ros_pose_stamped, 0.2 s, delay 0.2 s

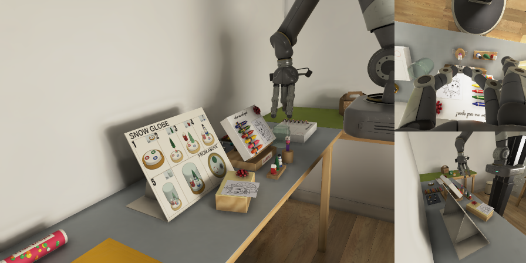R 426 -145 236, -9 -1 -100, -8 100 -1, 10, tips 0 -18 176, 30 100 175, 0 16 178, -30 106 172. Camera 4 1113 518, 56 -79 -27, -82 -56 -6
pose: {position: {x: 0.4256, y: -0.1448, z: 0.2360}, orientation: {x: 0.041, y: -0.998, z: 0.004, w: 0.043}}
gripper: {position: 0.0098}
thumb: {thumb_x: 0.0000, thumb_y: -0.0176, thumb_z: 0.1756}
index: {index_x: 0.0303, index_y: 0.0995, index_z: 0.1748}
middle: {middle_x: 0.0000, middle_y: 0.0155, middle_z: 0.1775}
ring: {ring_x: -0.0303, ring_y: 0.1060, ring_z: 0.1716}

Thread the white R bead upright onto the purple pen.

pose: {position: {x: 0.4256, y: -0.1447, z: 0.2259}, orientation: {x: 0.041, y: -0.998, z: 0.002, w: 0.044}}
gripper: {position: 0.0000}
thumb: {thumb_x: 0.0000, thumb_y: -0.0090, thumb_z: 0.1726}
index: {index_x: 0.0303, index_y: 0.0993, index_z: 0.1750}
middle: {middle_x: 0.0000, middle_y: 0.0017, middle_z: 0.1723}
ring: {ring_x: -0.0303, ring_y: 0.1093, ring_z: 0.1690}
